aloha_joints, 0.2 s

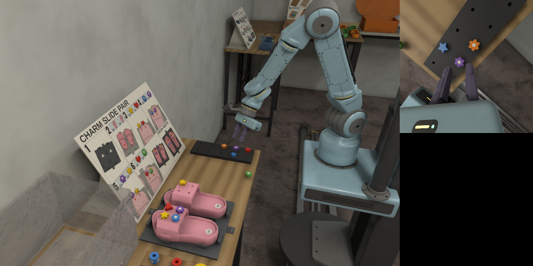R joints -37 22 -34 137 -85 -38 -114, 448 122 61, 29 39 -87, 79 -61 -1, 27. Torso joints 403. Base. Camera 272 1150 673, 26 -82 -50, -95 -30 0
[-0.641, 0.376, -0.595, 2.386, -1.482, -0.664, -1.988, 0.37, 0.403, 0.000, 0.000, 0.000]

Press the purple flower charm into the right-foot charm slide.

[-0.660, 0.407, -0.607, 2.394, -1.407, -0.668, -2.032, 0.41, 0.402, 0.000, 0.000, 0.000]
